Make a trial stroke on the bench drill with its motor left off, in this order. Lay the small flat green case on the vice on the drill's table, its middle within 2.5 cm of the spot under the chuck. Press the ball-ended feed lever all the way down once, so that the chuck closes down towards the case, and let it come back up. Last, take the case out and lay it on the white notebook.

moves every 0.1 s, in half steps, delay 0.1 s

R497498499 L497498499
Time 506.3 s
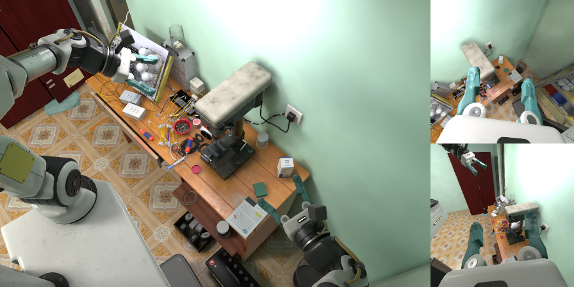C559 R525659318454511588585478547072e497608233 L455651389578561513498523403072e402590311

R499506509498502501500 L494498502
R503518525494504500500 L490498506
R509534546489506500500 L480500514
R513550568485510501500 L471500524
R516560582481512501500 L461500532
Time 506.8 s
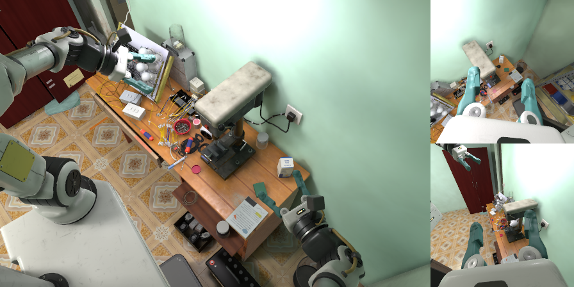C559 R527666326458517589587481545072e501611237 L452651392578561513498523403072e402590314

R519566587479514502500 L455500539
R519568587478516500500 L450498543
R518570585478516500500 L444498545
R520572585478516500500 L443498546
R520572585479516502500 L443500546
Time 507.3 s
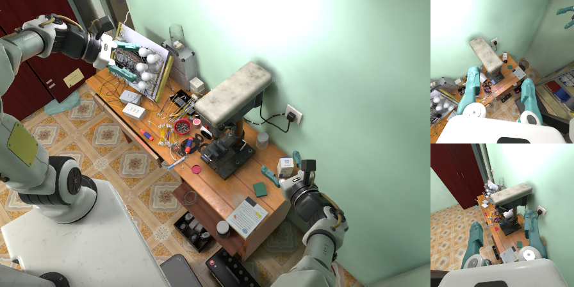C559 R531682347466531589592489538072e509619249 L441651402579561512498523403072e402589322

R520572585477516502500 L444500545
R521572582477516500500 L450500543
R519570578478516500500 L454498537
R519568572478516500500 L460498530
R516556558483514500500 L470498522
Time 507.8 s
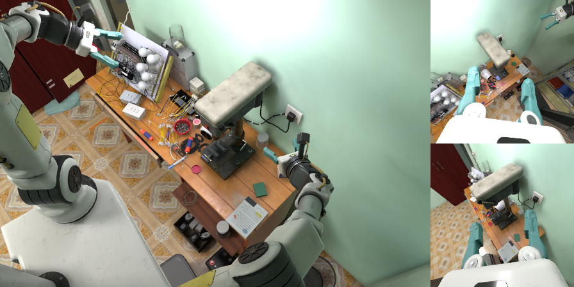C559 R537701368476547585596498528072e512631269 L428651414579561512498522403072e401590334

R512540543487512499500 L478498515
R506520521 L487498505
R502506506497504499500
hold
hold
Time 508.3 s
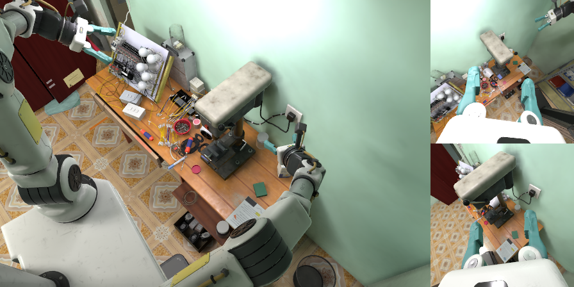C559 R539709377482554582598500522072e510638280 L424651417579561513498523403072e400591338

hold
hold
hold
hold
R499498496
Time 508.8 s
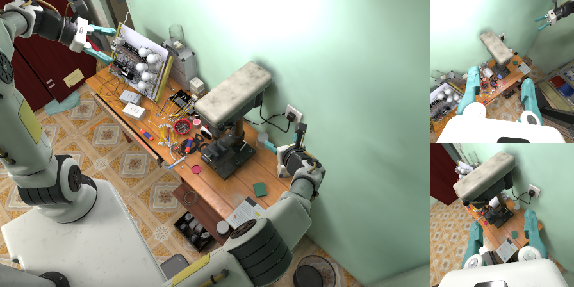C559 R539709377482554582598500522072e510638280 L424651417579561513498523403072e400591339

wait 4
L499496496
R500496494 L500494494
hold
hold
hold
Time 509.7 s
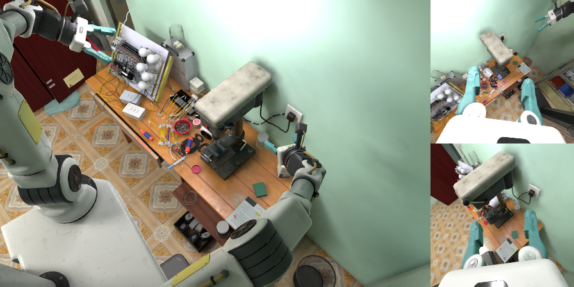C559 R539709376482554582598500522072e510637280 L424651417579561513498523403072e400591338

L499498496
hold
R497502497500502504500
R492512495499504513500
R486522492496510523500e497510514
R484532491496516534500e490510523
R484538493495524543500e485514534
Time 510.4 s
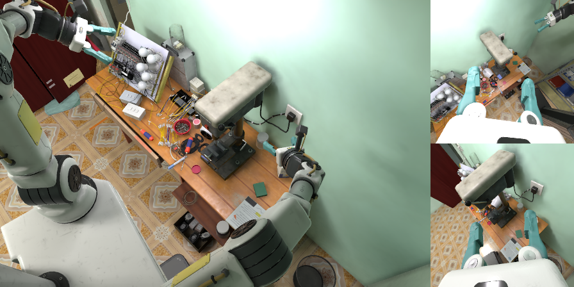C559 R538711376480553582598509518072e510639281 L424651417579561513498523403072e400591338

R491538493495530549500e484518536
R499532492499536552500e477516541
R512524493504540550500e473518542
R525512499508540544500e469522546
R532500500510532526500e461518549
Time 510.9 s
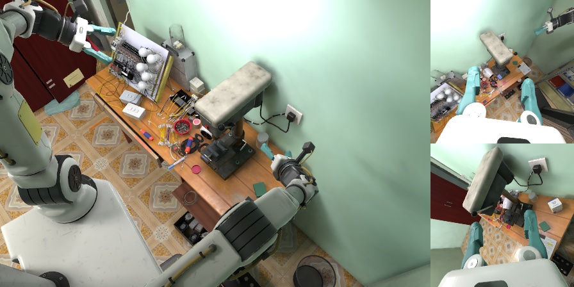C559 R538721375483545588584553489072e503643292 L424651417579561513498523403072e400591338

R522494496505508492500e455514551
R507490491499480458500e448506548
R497478493494464440500e446502544
R496466500493460438500e447502540
R493460505496464446500e453502533
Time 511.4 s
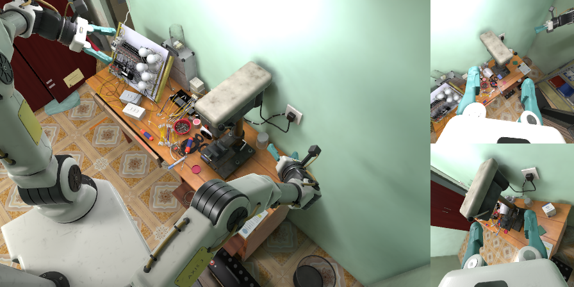C559 R541719374487546588592539494072e493645302 L424651417578561513498523403072e400591338

R490458508499468453500e461500526
R490462508499474464500e470500518
R494470507499482475500e479502512
R497482503501490487500
R497492499
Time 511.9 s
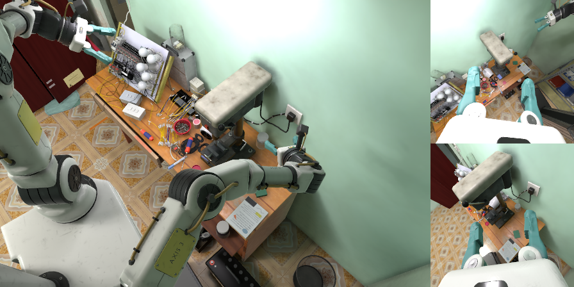C559 R539710377483554582598502519072e483644308 L424651417579561513498522403072e400591338

hold
hold
hold
L499500496
R500504496 L499504496
R500514496e500520500 L499514496e499516503
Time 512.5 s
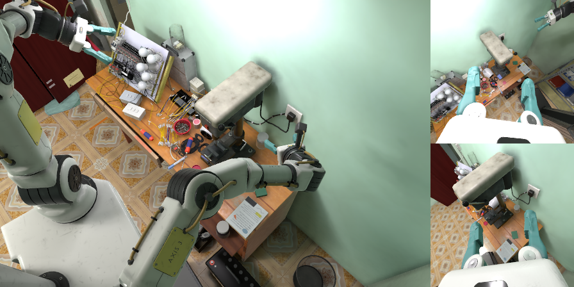C559 R539709377483554583598500520072e483644309 L424651417579561513498523403072e400591338

R499526496e500532500 L500524496e500530500
R499536498e500540500 L499534496e500542500
R499542498e502544499 L499542496e499544503
R499550496e503552501 L499550496e500546504
R499552496e503552501 L500552496e500546504
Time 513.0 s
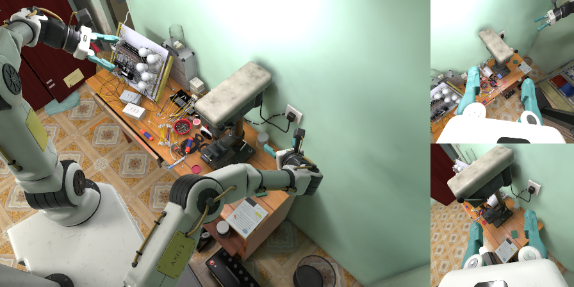C559 R539717377483554583598500520072e483652309 L424659417579561513498523403072e400599338

R499546496e502548499 L500546496e501544502
R500542496e502546499 L499542496e501544502
R499540496e500544500 L499540496e501544502
R499542496e500546500 L499542496e499544503
R499540498e500544500 L499540496e500544500
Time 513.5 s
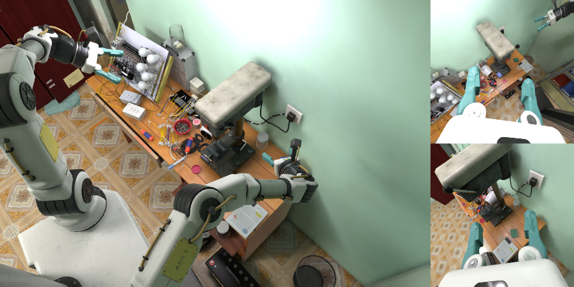C559 R539730377483554583598500520072e483664309 L424672417579561513498523403072e400610339

R499542498e502546499 L499542496e500544500
R499542496e502546499 L500542496e501544502
R500542496e500546500 L500540496e501544502
R500540496e500546500 L500540496e501544502
R499538498e500544500 L499538496e500544500
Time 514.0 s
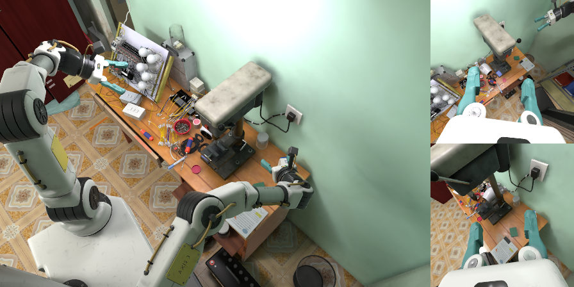C559 R539741377483554583598500520072e483676309 L424683417579561512498522403072e400621339

R499540496e500544500 L499540496e499544503
R499540496e502544499 L499540496e499542503
R499540496e502544499 L499542496e499542503
R499540498e502542499 L499540496e501544502
R499542498e502544499 L499540498e501544502
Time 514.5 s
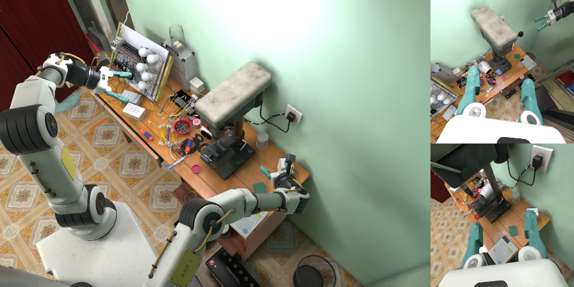C559 R539752377483554583598500520072e483687309 L424694417579561513498523403072e400633339

R499540496e500546500 L501540497e501544502
R500540496e500544500 L500540496e500544500
R499538498e502544499 L499538496e500544500
R499536498e500542500 L499536496e499544498
R499526498e498534501 L499526496e501538497
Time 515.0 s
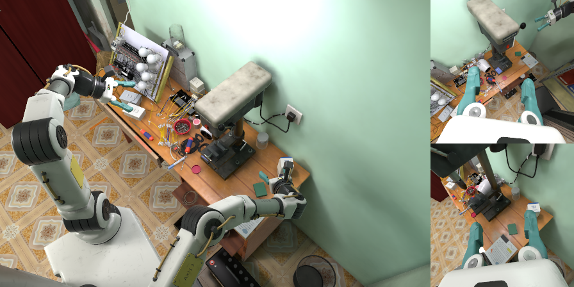C559 R539763377483554583598500520072e483698309 L424705417579561513498523403072e400644339

R499516496e500522500 L500516496e501526497
L500504496
hold
hold
hold
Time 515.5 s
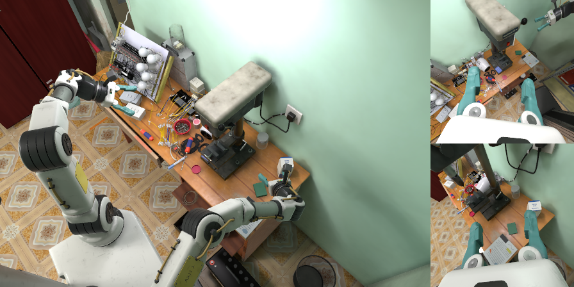C559 R539767377483554583598500520072e483702309 L424709417579561513498523403072e400649338

hold
R501502497 L499502496
R501508497e500514500 L499508496e501510502
R499518496e500524500 L499518496e501522502
R497530497e500532500 L501530497e501534502
R499538498e502540499 L499538498e499540503
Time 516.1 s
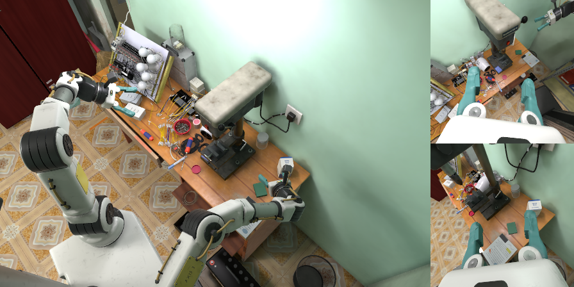C559 R539769377483554583598500520072e483705309 L424711417579561513498523403072e400651338

R501546497e502548499 L499546498e499544503
R501554497e503554501 L499554496e500546504
R499550496e503552501 L500550496e501546504
R499546496e502548499 L500546496e501544502
R499540496e500544500 L499540496e500544500
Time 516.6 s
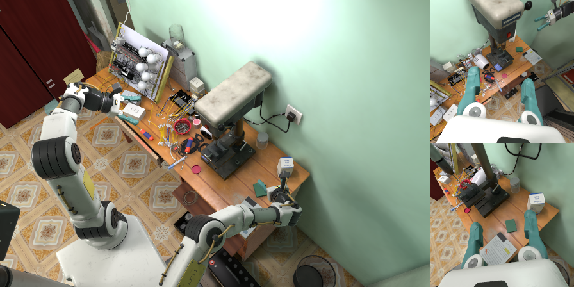C559 R539782377483554583598500520072e483717309 L424724417579561512498523403072e400662339

R499540498e500544500 L499540496e500544500
R499542498e502546499 L499542498e501544502
R499540498e502544499 L499540498e501544502
R499542498e500544500 L499540498e498544501
R499544498e500546500 L499542496e498544501
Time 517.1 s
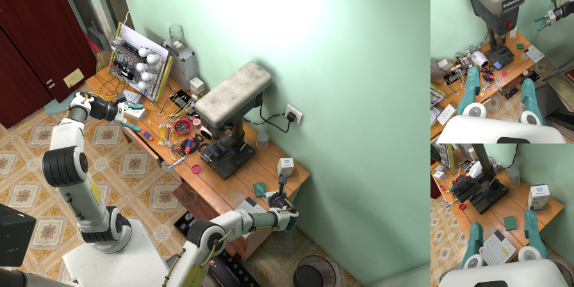C559 R539793377483554583598500520072e483728309 L424735417579561513498523403072e400674339

R499542496e500546500 L499542496e501544502
R499542496e500546500 L499542496e501544502
R499542498e502544499 L501542497e501544502
R499542498e502546499 L499542496e501544502
R501540497e500546500 L500542496e500544500
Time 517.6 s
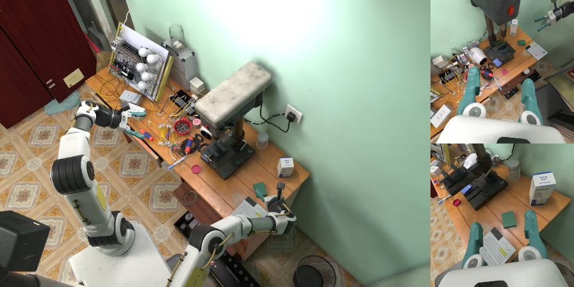C559 R539805377483554583598500520072e483739309 L424747417579561513498523403072e400685339

R499540496e500544500 L499540496e500544500
R499540498e500544500 L499540498e501544502
R499540498e500544500 L499538498e501544502
R499542498e502546499 L499542498e499544503
R499540498e502544499 L499540496e500544500
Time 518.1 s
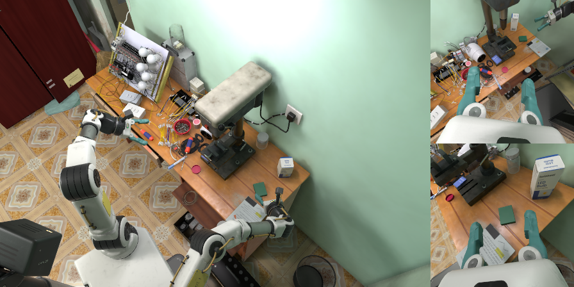C559 R539816377483554583598500520072e483751309 L424758417579561513498523403072e400696339

R499538498e500542500 L499538496e500544500
R499530498e498538501 L501530497e501542497
R499520496e498528501 L501520497e499532498
R500510496 L499510496e499518498
R501502497 L499502496
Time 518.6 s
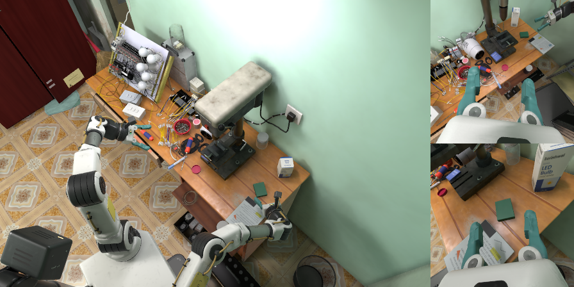C559 R539825377483554583598500520072e483760309 L424767417579561512498522403072e400707338

hold
hold
hold
R497502499
R498516505
R496534512
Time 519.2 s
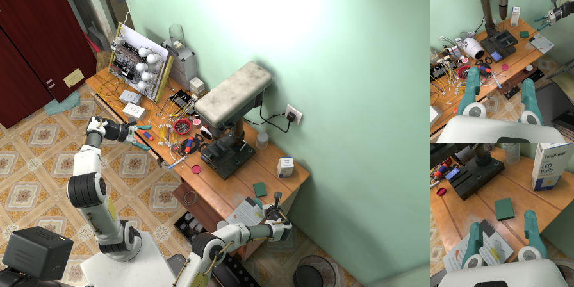C559 R539825377483554583598500520072e483761309 L424767417579561513498523403072e400708338

R493556522
R492564529
R491554533
R490536536
R491518533
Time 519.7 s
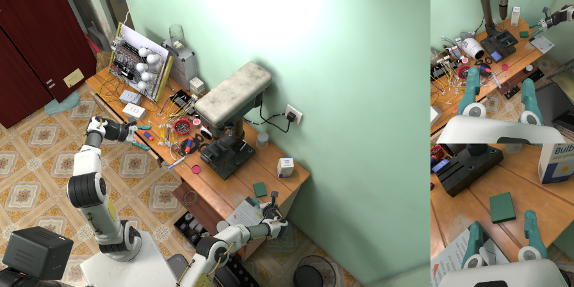C559 R538838383482554582598500521072e486772309 L424767417578561513498523403072e400708338

R494506528
R498506516
hold
hold
R501504497
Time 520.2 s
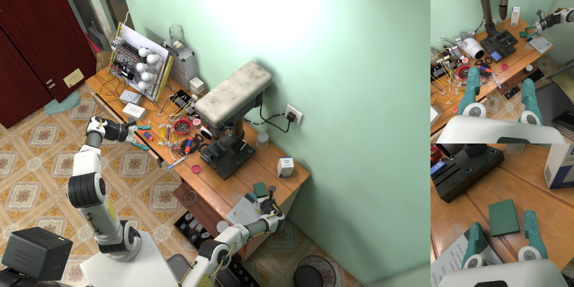C559 R536840390482553583598501521072e487777308 L424767417579561513498523403072e400708338

hold
R501502497499500498482
R501498497
R501496497
R502496499
R500498500
R499502498
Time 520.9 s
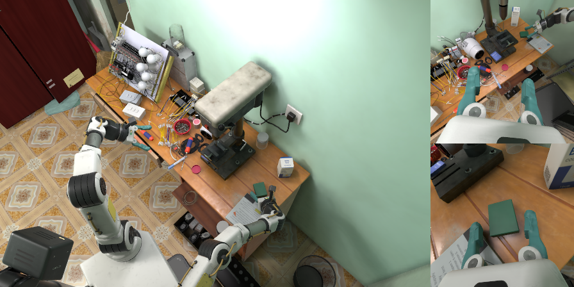C559 R537840390482554582598501521072e487777308 L424767417579561513498523403072e400708338

R499504498
hold
hold
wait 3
R499498496500500500488
hold
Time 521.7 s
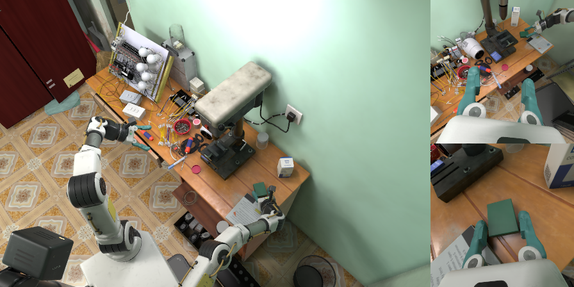C559 R537841390482554582598501520054e487778308 L424767417579561513498523403072e400708338

R499498498
hold
hold
hold
R500488496
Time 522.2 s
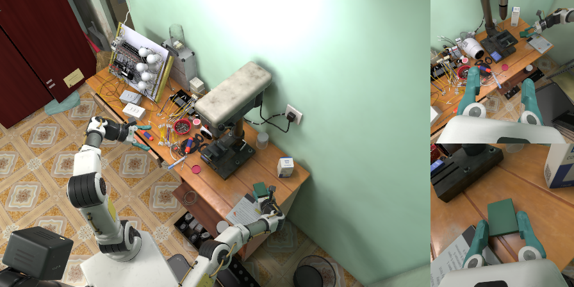C559 R537841390482554582598501521048e487778308 L424767417579561513498523403072e400708338

R502472493
R497448493502502499490
R492424495502504499500
R479410506500508500500
R465408520500512500500
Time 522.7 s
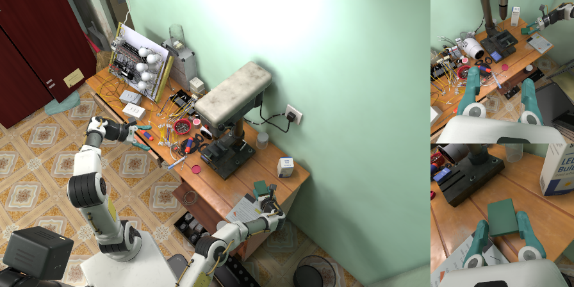C559 R536832389484553583598500519048e484769310 L424767417579561513498523403072e400708338

R454410531500514500500
R448410533500516500500
R446416533500518500500
R441422536500520500500
R434432540500520500500
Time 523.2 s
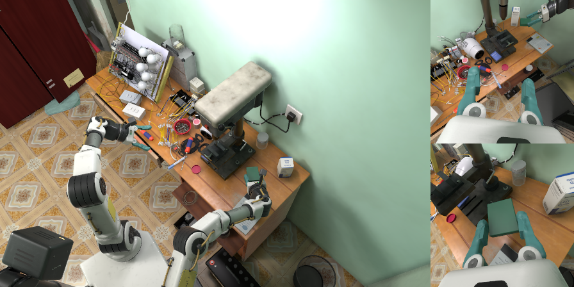C559 R525809396495554584600500506048e468751311 L424767417579561513498523403072e400708338

R427442543500520500500
R427458543500516500500
R429476544500512500500
R435492542
R440502540
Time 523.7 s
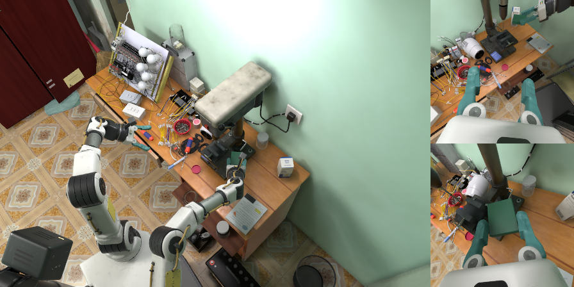C559 R507797407508554584600500490048e453743310 L424767417579561513498523403072e400708338

R449506535502502499500
R461506526
R473504515
hold
R497498499
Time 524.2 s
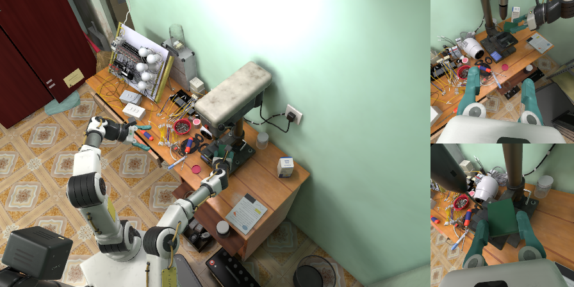C559 R496799416510554584599500489048e448746311 L424767417579561513498523403072e400708338

hold
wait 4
R500500506
R499504515
R500506522
R500506522
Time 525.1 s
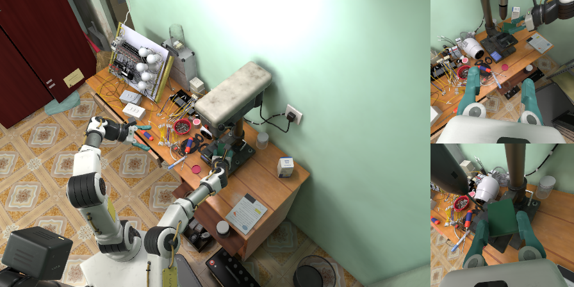C559 R495799418509554584599500489048e449748312 L424767417579561513498523403072e400708338

R496504517
R490502508
R492502501
hold
R499500498
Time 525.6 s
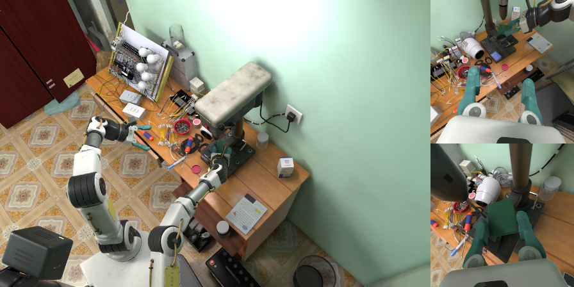C559 R494801422510554584599500489048e450752314 L424767417579561513498523403072e400708338

hold
hold
R501500497500500500524
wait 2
R499498498
hold
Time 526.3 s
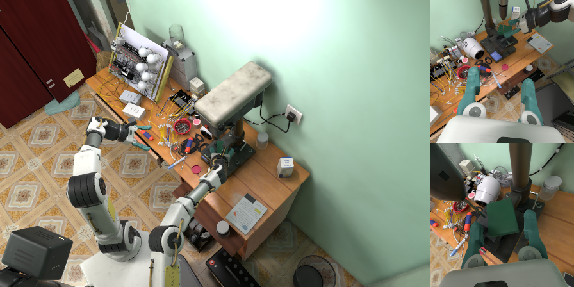C559 R494802422509554584599500489072e451753314 L424767417579561513498523403072e400708338

R499496496
hold
hold
R498494477
R495488455
R490478429
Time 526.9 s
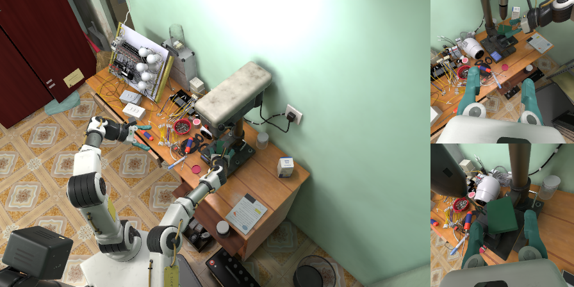C559 R494801419510554584599500489072e450751313 L424768417579561512498522403072e400708338

R490464412501502502500e456428459
R494436419503506507500
R500410438504510511500
R505396457505510513500
R508388465506510515460
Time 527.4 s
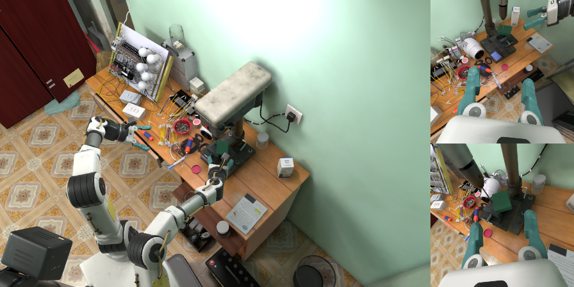C559 R493786402511552585599506484072e441732302 L424767417579561512498522403072e400707338

R509384469506512515460
R509382469506512515460
R508382471506512515460
R506382472506512515460e496474461
R508382476508510514474e492482469
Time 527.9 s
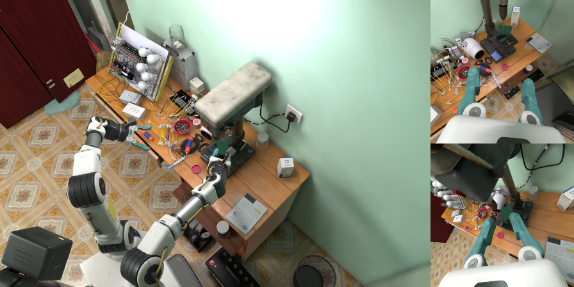C559 R495757394513549586595519475022e443719288 L424767417579561512498523403072e400707338

R508380482507510512500
R511384506506508510500
R514396535
R514422559501502504500
R512452570
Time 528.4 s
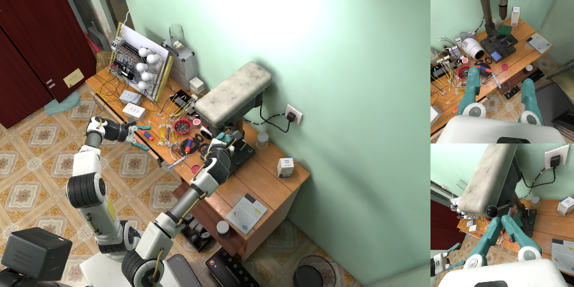C559 R498728397514546587591528470000e443719288 L424767416579561513498523403072e400708338

R510488558
R507510540502500499500
R501510519
hold
R499498498
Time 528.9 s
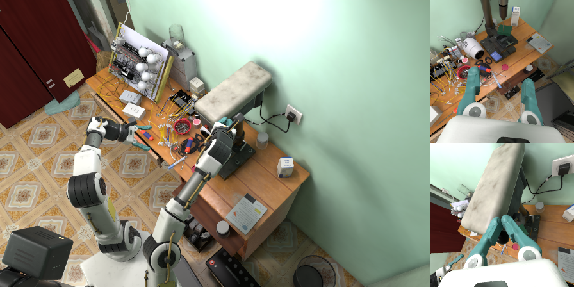C559 R500727408515547587591529469000e452729300 L424767417579561513498523403072e400708338

hold
hold
R495506491504498499500
R488514485507498495500
R483516483510496494500
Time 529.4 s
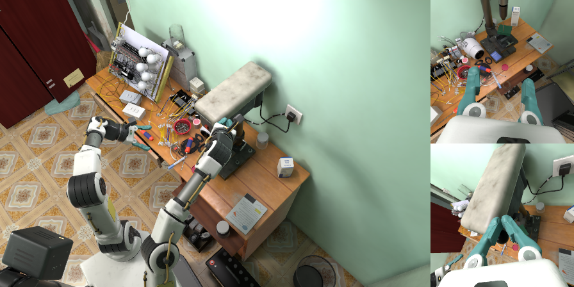C559 R499728408514545588591529471000e451728299 L424768417578561513498522403072e400708338

R482518481510496492500
R482522481510496492500
R480524482511494489500
R478532481514492486500
R477542479518492485500
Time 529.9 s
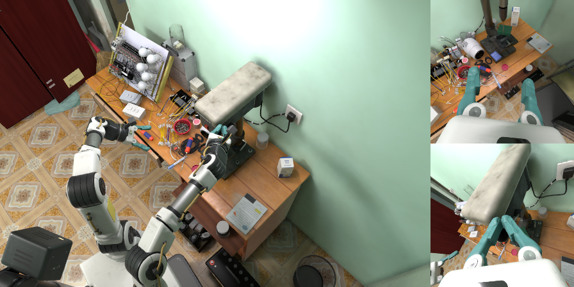C559 R495732404514534593594524477000e444721291 L424767416579561513498523403072e400707338

R475554480519494482500
R477564485520496479500
R484566491519498478500
R489568500519498476500
R497566508520502475500
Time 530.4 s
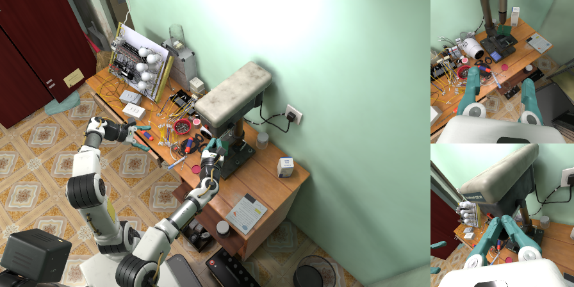C559 R489744399514514598598512484000e441717285 L424767416579561513498523403072e400708338

R501566515520506475500
R508564521521510477500
R513562523521512477500
R519556523520514479500
R524552523520516479500
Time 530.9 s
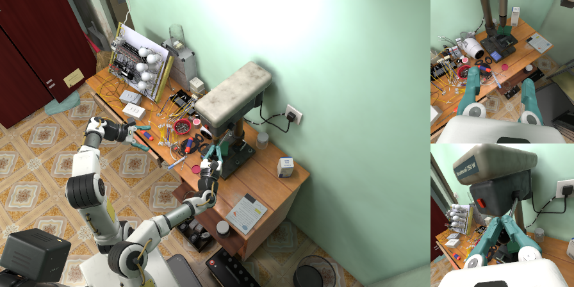C559 R490758401521491597598495479000e429732297 L424767416579560513498523403072e400708338

R528548522519516482500
R529546519518518485500
R528536517515516490500
R525530516512514493500e511546524
R523524515509510495500e517526517 L503500503
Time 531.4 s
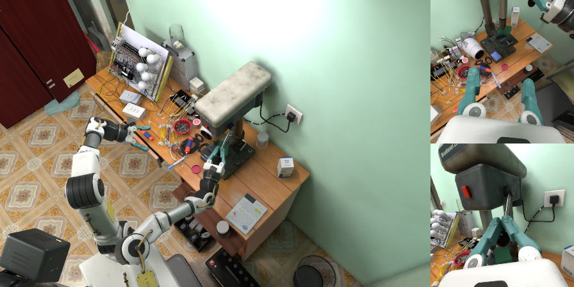C559 R494766405531472591592487464000e426751307 L424767416579560513498523403072e400708338

R522522513505508496500e518518514
R519516510502506499500e514510509
hold
hold
hold
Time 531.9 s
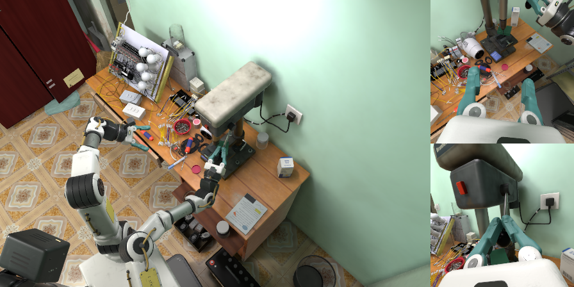C559 R495768406534467588590487459000e428754309 L423767416579560513498523403072e400708338

R510506503494498502500
R504498499490494506500
R495488493484488508500
R489480487481484512500
R485474484480482514500
R485470484479484517500 L504500499
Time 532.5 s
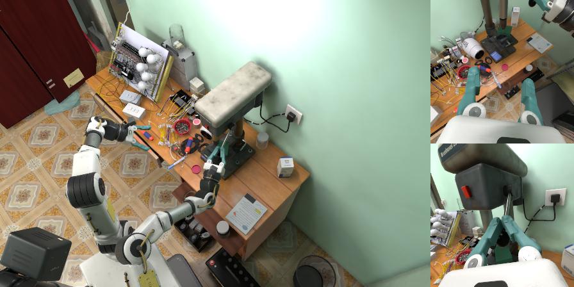C559 R493765404529477593594488468000e427746306 L424767416579560513498523403072e400708338

R487466483479484517500
R487460483479486519500
R489454483478488521500
R494452483478492521500
R497448486478494521500
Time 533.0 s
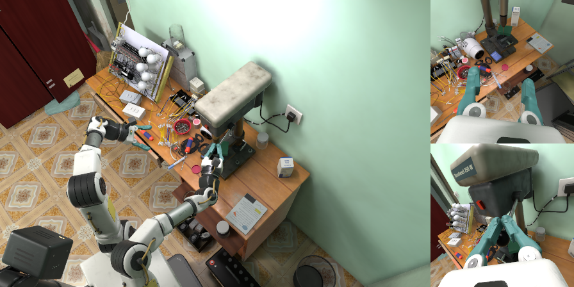C559 R490755402518499598598500482000e433727294 L425768417579561512498522403072e400708338

R501444487478496521500
R505442490476498522500 L498496494
R510440492476502522500
R516436496478504521500
R522436500480506521500
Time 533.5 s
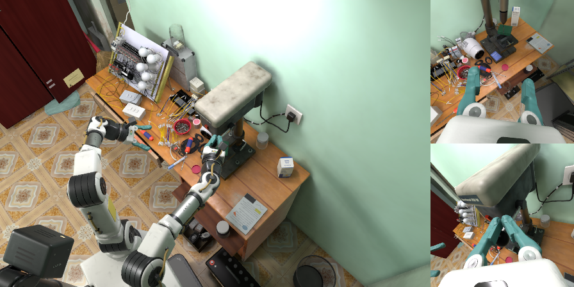C559 R491741403513524596597517482000e447716284 L424768417579561512498522403072e400707338

R526448505479508519500
R526460511479508517500
R525470516480508514500
R525474516481506512500
R522474513488504507500
